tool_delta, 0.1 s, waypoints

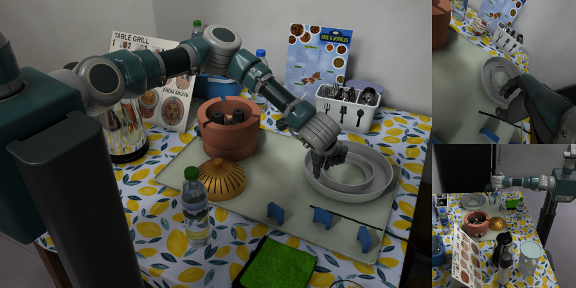R 256 702 794, -1 100 0, 57 0 82, 28, tips 15 26 125, 23 68 126, 6 68 125, -10 40 66, -22 39 60. Base. Camera 845, -3 60 80, 100 4 0

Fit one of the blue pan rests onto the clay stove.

R445478511501499532499t500500500i500500500m500500500r500500500l500500500 B500500499
